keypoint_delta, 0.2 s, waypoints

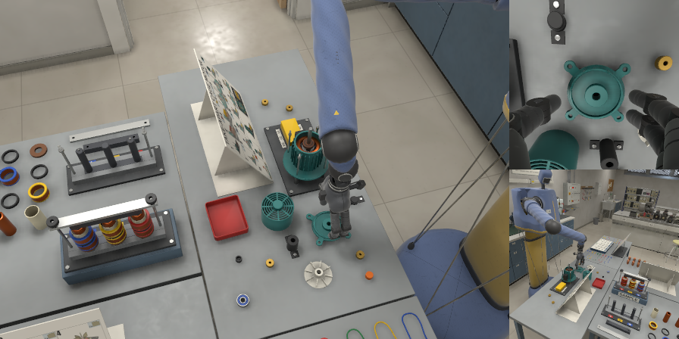R 227 1285 690, 0 100 -1, 25 -1 -97, 93, tips 0 -58 177, 15 58 178, -15 58 178. Base. Camera 1357, 0 83 56, 100 0 0

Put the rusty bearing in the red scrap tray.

R496445510506500488500500513t500503500i500488500m500488500 B499500500
